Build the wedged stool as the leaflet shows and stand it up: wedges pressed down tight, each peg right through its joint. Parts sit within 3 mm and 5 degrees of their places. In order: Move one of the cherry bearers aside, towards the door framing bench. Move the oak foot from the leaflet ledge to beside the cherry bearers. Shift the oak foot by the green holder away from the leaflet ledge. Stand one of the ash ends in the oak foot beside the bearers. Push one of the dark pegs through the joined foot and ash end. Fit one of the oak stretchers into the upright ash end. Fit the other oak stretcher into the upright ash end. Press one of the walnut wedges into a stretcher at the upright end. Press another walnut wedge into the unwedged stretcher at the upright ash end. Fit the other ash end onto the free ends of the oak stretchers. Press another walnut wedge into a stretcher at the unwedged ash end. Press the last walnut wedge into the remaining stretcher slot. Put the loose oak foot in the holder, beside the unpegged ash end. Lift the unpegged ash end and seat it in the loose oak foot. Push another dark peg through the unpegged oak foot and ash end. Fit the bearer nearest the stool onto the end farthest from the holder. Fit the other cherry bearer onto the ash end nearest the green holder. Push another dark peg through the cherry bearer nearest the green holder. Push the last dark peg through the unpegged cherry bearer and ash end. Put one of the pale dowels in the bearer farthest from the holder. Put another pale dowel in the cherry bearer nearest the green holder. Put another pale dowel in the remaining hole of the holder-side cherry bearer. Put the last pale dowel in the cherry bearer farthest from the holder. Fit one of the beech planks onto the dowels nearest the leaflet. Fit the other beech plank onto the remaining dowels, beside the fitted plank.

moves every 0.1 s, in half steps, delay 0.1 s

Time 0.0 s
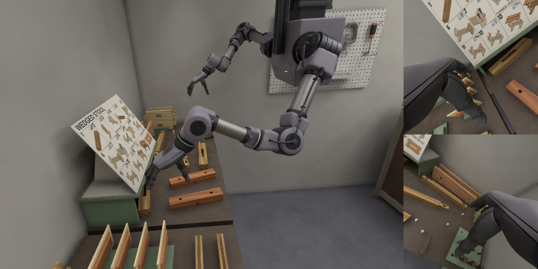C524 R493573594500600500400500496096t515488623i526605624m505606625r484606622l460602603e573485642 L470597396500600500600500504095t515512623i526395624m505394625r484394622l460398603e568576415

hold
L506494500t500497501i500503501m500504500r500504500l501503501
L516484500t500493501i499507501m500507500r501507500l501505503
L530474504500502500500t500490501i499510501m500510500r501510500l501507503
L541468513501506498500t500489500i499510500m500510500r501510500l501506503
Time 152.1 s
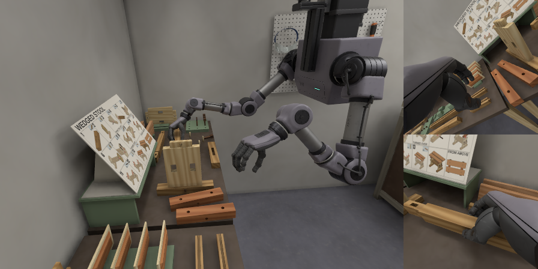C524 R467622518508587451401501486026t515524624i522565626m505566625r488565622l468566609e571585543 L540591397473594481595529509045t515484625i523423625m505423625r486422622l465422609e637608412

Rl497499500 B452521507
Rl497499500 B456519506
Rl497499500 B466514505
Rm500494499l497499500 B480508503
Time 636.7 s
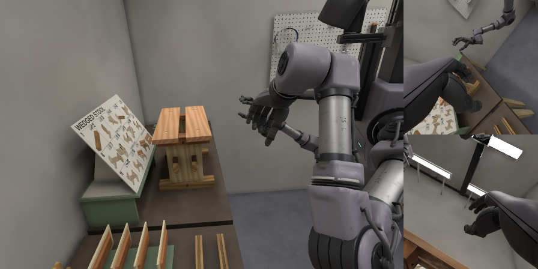C524 R544573489406482470521403493044t515537625i525596626m505596625r485596622l460602603e658634505 L543555383476597506487503401056t515489624i524418626m505418626r486417621l464417609e556574310

done
